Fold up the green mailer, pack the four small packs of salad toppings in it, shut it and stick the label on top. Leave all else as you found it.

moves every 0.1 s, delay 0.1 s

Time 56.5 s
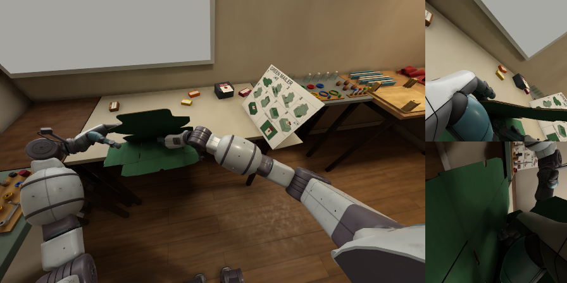C550 R446650380480563575403495478119t520486652i530631653m506630655e585627303 L397618361598519503508475403119t522514652i530370653m506372655e393642238 E490550

L484496557470501488500
L484505556468498486500m500499499
Ri506496502 L485512553468496484500m500499499
Ri506495502 L474513534476496488500m500498499
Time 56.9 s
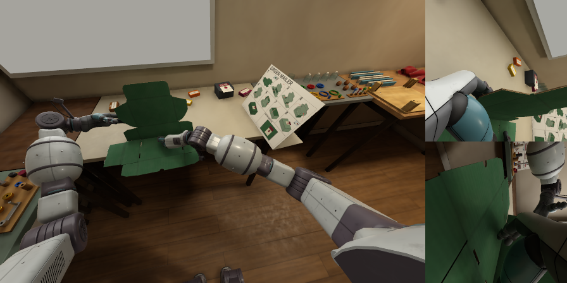C550 R446650379480563575403495478119t521486651i530631653m506630655e585627303 L390615383600500496497437423119t522514652i530370653m505372655e384624264 E490550

R501512500497501499500 L458508509m500498500
R500511501491500498500t514504502 L451502489502500504500
R499510503484500496500t513503501 L458499480512504509500
R499509505479500495500i507495502 L478496478520508514500
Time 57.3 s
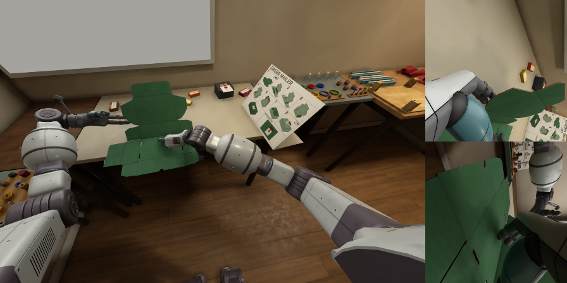C550 R446650379481566573403496478119t520486652i530631653m506630655e584626304 L375618389600490499492424436119t522514652i530370653m506370654e377611275 E490550

R499508505477499494500 L499493479526511517500
R500508505477499494500t513505502i506495502 L514491478529513519500
R500509504478499494500t512505502 L519490478529514519500
R500509504478499494500t510505502i505495502 L521490477529514519500
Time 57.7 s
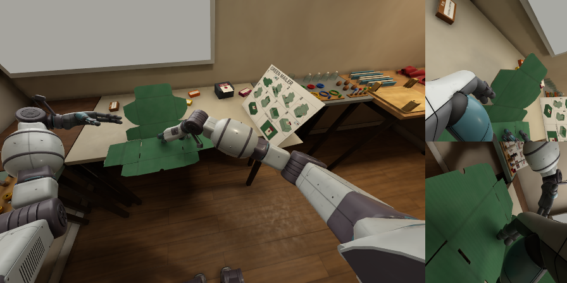C550 R445649381486585551402497478119t522485652i531630653m506630655e579616315 L372616379597517485496450414119t522514652i530370653m506369654e374614267 E490550

R499508504477499494500t510505501 L522489477529513518500
R499508504478499494500t509504501i504494502 L522490476529513518500
R499508504478500494500 L522490475529514518500
R500508501484500496500i502495502 L522490474528514518500e506517477
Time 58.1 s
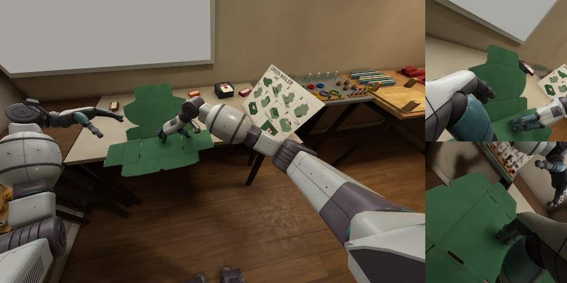C550 R445649382493597524403499478119t524486652i533630654m506630655e570609323 L381613368584551483487488402119t522514652i530370653m506369654e375622256 E490550

R500508499 L522490474528513518500
Rt505505501i500498501 L523491473529513518500
Ri500498500 L524493472529513518500
Rt504504500i499499500 L527501470530510515500
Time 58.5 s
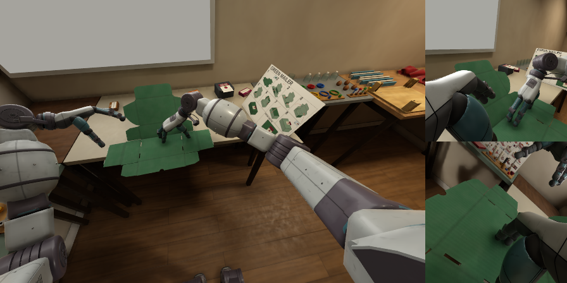C550 R445649382496599511403499478119t527487652i534628654m505631654e565607326 L389609357563578497467523409119t522514652i530370653m506369654e377629244 E490550

Rt501504500i499500500 L531510466532507512500e536536453
Rt500504500i498501500m501500500 L534522464530501505500e556545444
Rt500504500i497502499m502500500 L534531466527495498500e575546439
Rt500504500 L533538468524492493500e588541438
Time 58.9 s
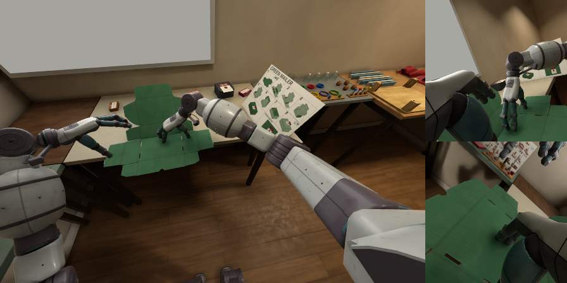C550 R445649382496599511403499477119t526488651i533627654m505631654e565607326 L401613344548582530452553430119t522514652i530370653m506369654e391644225 E490550

Ri498501500m502498501 L532539469523491491500e586529435
Rt500503501i498501500m502498501 L532540470523491490500e573515428
Rt502503501m502497501 L532543470523491490500e564503427
Rt500504501 L528544479520492492500e549497443
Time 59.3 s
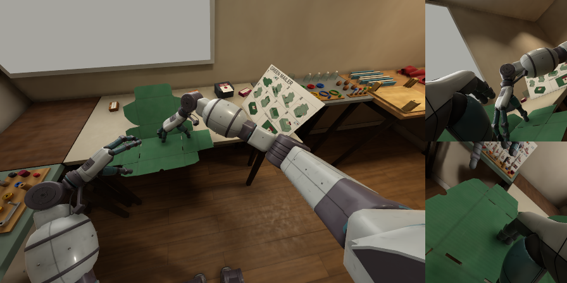C550 R445649382497599511402499478119t526488651i530629654m505632654e565607326 L415626332550560563467580449119t522514652i530370653m506370654e425656196 E490550

Rm502497501 L520545497513494494500e524496470
Rt499504501 L511537517507497496500e495498493
Ri501500500 L503521529e470498507
Rt499504501 L499507528e465498510
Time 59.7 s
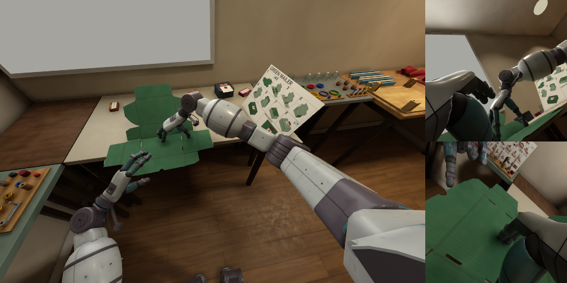C550 R445649382497599511402499478119t525487651i529630653m506631654e565607326 L424642330547540578479591465119t522514652i530370653m506370654e437655181 E490550

Rm502497501 L498502515e479498506
Rt498505501
Rt497505501m501497502
Lt499500500
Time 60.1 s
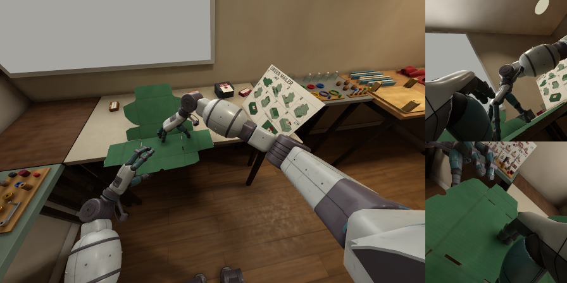C550 R445649382497599511402499478119t526487651i530629654m506631654e566607326 L424644337548540578479592466119t522514652i530370653m506370654e428655184 E490550

hold
Rt497505501 Lt499499500
L498501501
Rt496505501 Lt499499500
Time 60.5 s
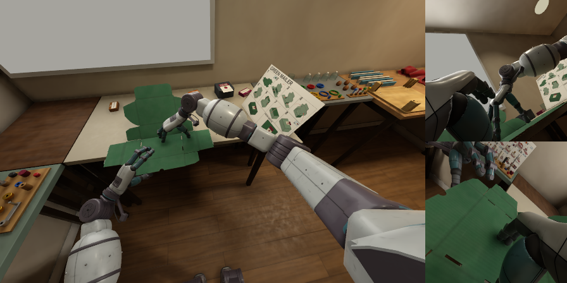C550 R445649382496599511402499479119t525487651i530630654m506631655e566607326 L424644337548540578479592465119t522514652i530370653m506370654e428655184 E490550

Rm502496501
Lt500501500
hold
Rt496505500
Rm501497500
Lt500499500
Rt497504501
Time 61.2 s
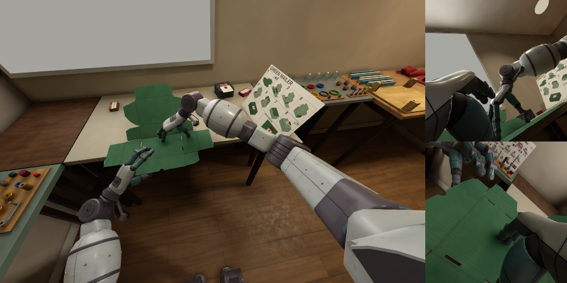C550 R445649382496599511402499479119t522488651i530630654m506631655e566607326 L424644337548540578479591465119t521515651i530370653m506370654e428655184 E490550

Lt500499500
Rt497504501m502496501
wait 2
Rm502496502
hold
L500500501499500501500t500493501i500507501m500502500
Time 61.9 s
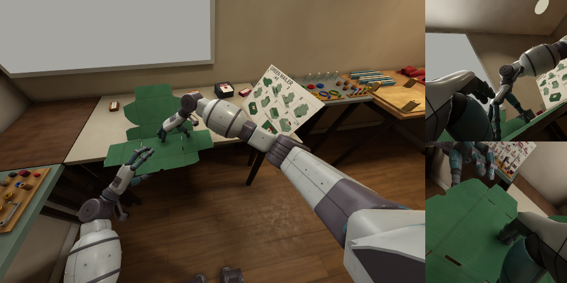C550 R445649382496599511402499479119t521488651i530630654m506630654e565607326 L424644337548540578479591465119t521513652i530370653m506370654e428655184 E490550

L502493500496497503500t500489501i500510501m500506500
L503485500492494505500t500487501i500511501m500509500
L502480503488492506500t500499500i500510500m500510500
L501479507487492506500i500506500m500510500
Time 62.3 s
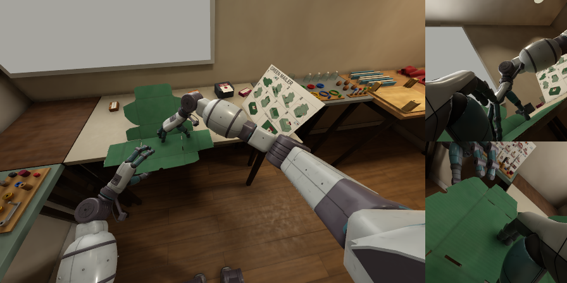C550 R445649382496599511402499479119t521489651i530630654m506630655e565607325 L424640337541549577477587457103t522503653i530382654m506377654e424653181 E490550

L499480512487494505500t499503500i500505500m500505500
L498483515486495503500i500503500m500505500
Rt499504501m501497501 L495486518485494502500t499494501i500501500m500501500
L494491520483492501500t498485502i500505500m500502500
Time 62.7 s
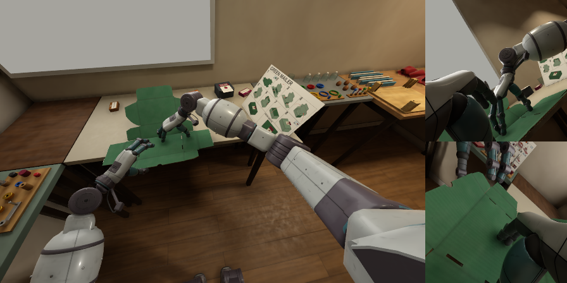C550 R445649382497599512402499479119t521488651i530630653m506630655e566607326 L424634341531566568477575438104t523511652i530389654m506386654e406647180 E490550

L493495522481490501500t499473503i500512501m500505500e515514544
L492499523478488500500t499464502i500519500m500509500
Rt500503501m503498501 L490502523476486499500t500468501i500516500m500508500
R500509499498499499500m503498500 L490504522474486497500t499504499i500489500m500498500
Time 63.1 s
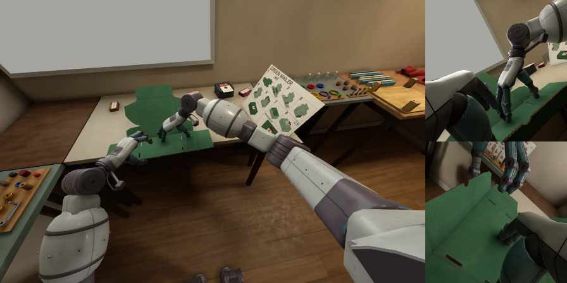C550 R445649382496599512402499479119t521489651i530630653m505630655e565607326 L421633349523584550487553416068t522487655i530404655m506393654e408652197 E490550

L490506519473487491500t499514498
L490508515472489485500t498516497m500496500
L489510512472490480500t498507498e500494553
L489511510472490478500t498502499e502493550
